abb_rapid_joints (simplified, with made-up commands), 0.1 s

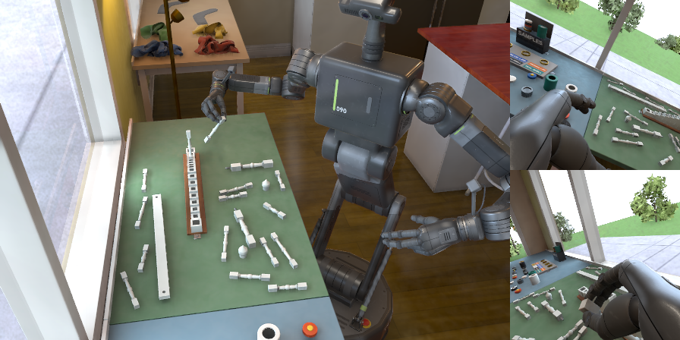R joints -46 25 71 95 129 -86 -29, 129 -501 1021, 37 78 -50, 92 -23 33, 10, tips 15 34 124, 24 59 126, 6 59 125, -10 42 56, -22 42 51. L joints -6 61 13 105 120 -66 8, 365 297 1076, -22 -84 -50, -97 25 0, 96, tips 15 12 123, 23 -106 124, 6 -106 125, -10 -40 66, -22 -39 60. Torso joints 377. Base. Camera 1276 499 1893, -65 -48 -59, -59 81 0
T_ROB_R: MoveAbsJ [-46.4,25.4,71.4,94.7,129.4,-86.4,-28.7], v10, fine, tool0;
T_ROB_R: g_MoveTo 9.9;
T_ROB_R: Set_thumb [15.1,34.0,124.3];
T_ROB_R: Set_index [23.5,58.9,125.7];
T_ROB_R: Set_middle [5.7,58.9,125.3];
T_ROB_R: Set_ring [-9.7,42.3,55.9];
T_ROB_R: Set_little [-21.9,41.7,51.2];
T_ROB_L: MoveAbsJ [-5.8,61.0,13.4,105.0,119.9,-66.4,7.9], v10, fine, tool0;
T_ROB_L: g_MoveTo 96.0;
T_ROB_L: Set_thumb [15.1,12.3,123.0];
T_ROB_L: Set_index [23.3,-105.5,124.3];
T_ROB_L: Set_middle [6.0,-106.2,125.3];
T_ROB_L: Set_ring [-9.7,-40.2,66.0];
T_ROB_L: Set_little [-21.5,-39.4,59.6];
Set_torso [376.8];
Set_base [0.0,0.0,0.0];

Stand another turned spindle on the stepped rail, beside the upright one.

T_ROB_R: MoveAbsJ [-44.2,28.0,70.5,87.8,131.4,-83.6,-22.7], v300, fine, tool0;
T_ROB_R: g_MoveTo 0.0;
T_ROB_R: Set_thumb [17.5,56.3,116.3];
T_ROB_R: Set_index [21.6,47.5,121.6];
T_ROB_R: Set_middle [5.7,48.8,120.5];
T_ROB_R: Set_ring [-9.8,42.4,55.6];
T_ROB_R: Set_little [-21.3,40.8,52.0];
T_ROB_L: Set_thumb [15.0,12.0,123.1];
T_ROB_L: Set_index [23.1,-105.7,124.2];
T_ROB_L: Set_ring [-9.8,-40.2,65.9];
T_ROB_L: Set_little [-20.7,-38.6,59.1];
